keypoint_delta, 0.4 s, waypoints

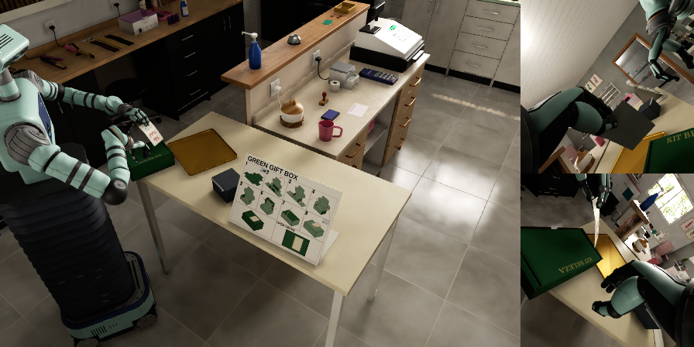R -546 1090 1379, 0 100 0, 65 0 76, 26, tips 12 20 104, 17 58 106, 3 59 105. L -563 1050 1582, 65 68 -35, -62 73 28, 0, tips 13 -35 104, 17 -44 104, 3 -43 105. Base. Camera 2113, -1 65 76, 100 2 0

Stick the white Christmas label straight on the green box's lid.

R501500500503500502497500496t500500499i500501500m500500501 L490527503479478440470475434t501492496i500505499m501505497 B500500500
